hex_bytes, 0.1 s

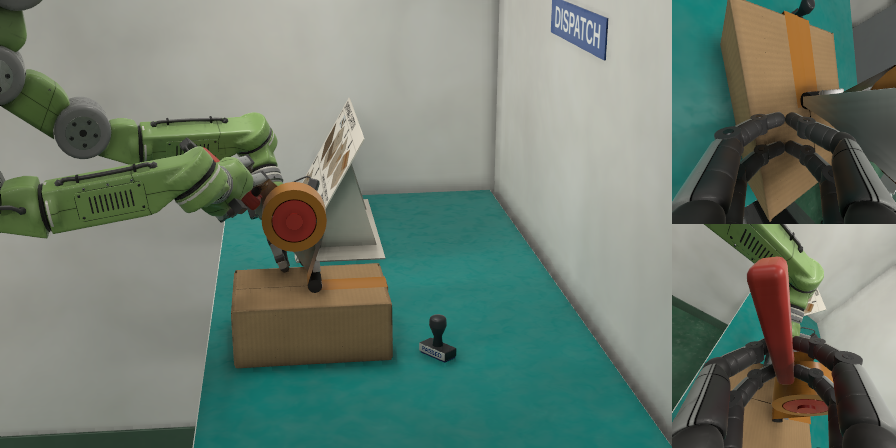R -170 480 1585, 16 35 92, 76 -64 11, 15, tips 18 -17 146, 18 15 144, -18 16 144, -18 -15 146. L -92 641 1664, 30 78 -56, -12 -55 -83, 0, tips 19 8 145, 18 -7 145, -18 -6 143, -18 8 145. Base. Camera 765, -1 32 95, 100 2 0

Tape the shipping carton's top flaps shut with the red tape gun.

89071C7CF7DF7FF7D2FF18008008008008008008008008008008008007FB7FB80B8097FB805F15800800800800800800800800800800800800800800800
